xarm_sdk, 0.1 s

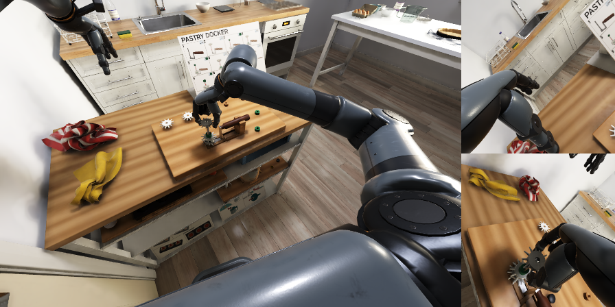R 559 -84 136, -8 3 -100, 68 73 -3, 20, tips 16 22 123, 26 71 125, 6 44 68, -13 42 60. L 770 174 280, 0 0 -100, -100 0 0, 96, tips 17 13 122, 29 -106 123, 6 -107 125, -18 -107 121. Camera 122 -23 522, 58 -19 -79, -31 -95 0
right.set_servo_cartesian([559.1, -83.5, 135.6, -178.1, -4.5, 136.8])
right.set_gripper_position(175)
right.move_thumb(16.2, 21.7, 123.3)
right.move_index(25.7, 71.5, 125.1)
right.move_middle(5.6, 44.4, 68.1)
right.move_ring(-13.4, 41.6, 60.2)
left.set_servo_cartesian([770.1, 173.7, 279.9, 180.0, 0.0, -90.0])
left.set_gripper_position(850)
left.move_thumb(16.9, 12.6, 122.0)
left.move_index(29.1, -106.0, 123.5)
left.move_middle(5.6, -106.9, 124.6)
left.move_ring(-18.0, -107.0, 121.0)

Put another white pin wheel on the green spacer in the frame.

right.set_servo_cartesian([557.1, -83.9, 112.4, -178.1, -4.6, 136.8])
right.set_gripper_position(40)
right.move_thumb(16.9, 26.4, 122.6)
right.move_index(25.6, 66.8, 124.4)
right.move_middle(5.6, 44.4, 68.2)
right.move_ring(-13.5, 41.5, 60.3)
left.set_servo_cartesian([770.1, 173.8, 279.8, 180.0, 0.0, -90.0])
